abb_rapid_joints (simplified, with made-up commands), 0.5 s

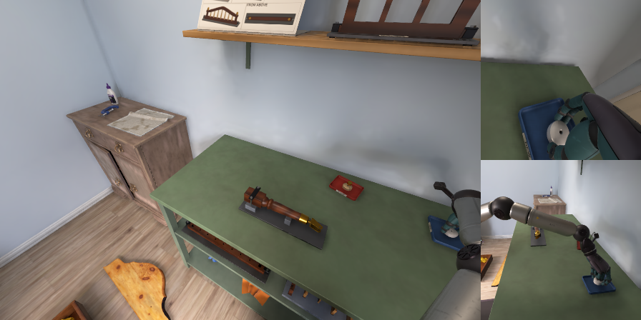R joints 25 72 15 34 -43 47 51, 769 -318 32, 0 1 -100, 60 -80 0, 37, tips 15 20 124, 24 70 125, 6 73 126, -10 40 64, -21 39 58. Torso joints 658. Base. Camera 19 194 705, 68 38 -63, 49 -87 0
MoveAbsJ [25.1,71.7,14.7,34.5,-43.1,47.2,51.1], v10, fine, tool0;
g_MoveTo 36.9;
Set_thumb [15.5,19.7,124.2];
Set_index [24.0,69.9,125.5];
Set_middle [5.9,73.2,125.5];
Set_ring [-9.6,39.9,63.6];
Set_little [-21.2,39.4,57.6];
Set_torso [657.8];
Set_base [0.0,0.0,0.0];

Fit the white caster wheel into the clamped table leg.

MoveAbsJ [23.5,52.5,13.6,64.1,-47.0,39.3,59.7], v300, fine, tool0;
g_MoveTo 21.4;
Set_thumb [15.3,31.8,122.1];
Set_index [23.5,64.4,124.2];
Set_middle [5.9,66.2,123.5];
Set_ring [-9.5,39.8,59.0];
Set_little [-20.7,39.5,53.6];
Set_base [-0.1,-0.1,0.0];
